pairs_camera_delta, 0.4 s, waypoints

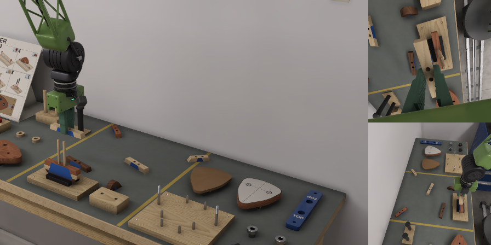R -348 31 1657, -5 91 40, -51 33 -80, 17. Base. Camera 883, 4 -91 -41

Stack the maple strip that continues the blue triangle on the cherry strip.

position x=-14 y=+14 z=-21 grip=-17 | base forward=+0 left=+0 turn_left=+0.0
